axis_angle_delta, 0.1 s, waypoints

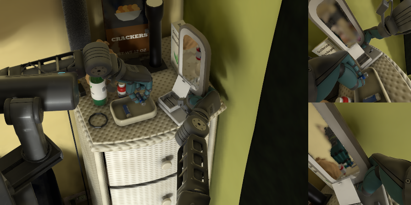R 778 192 42, 34 86 -39, 94 -35 5, 10, tips 11 34 121, 20 58 125, 4 59 125, -11 60 120. L 629 278 55, 5 -1 -100, -95 30 -5, 2, tips 15 -34 124, 16 -57 126, 7 -44 63, -10 -42 56. Base. Camera -44 -521 1171, 45 50 -74, 73 -69 -2

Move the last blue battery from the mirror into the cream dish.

right position: -0.3 -0.1 -1.1; rotation: -0.80 0.44 0.41 1.3; gripper: 0.0; thumb: 0.8 3.1 -1.4; index: 0.0 -2.5 -1.2; middle: 0.1 -1.4 -0.6; ring: -0.1 -0.3 -0.1
left position: -0.9 0.1 -2.3; rotation: 0.23 0.62 0.75 0.4; gripper: 0.0; thumb: 0.2 -1.5 -0.5; index: 0.3 1.6 -0.6; middle: 0.0 0.0 0.0; ring: 0.0 0.0 0.0
base: 0.0 0.0 0.0
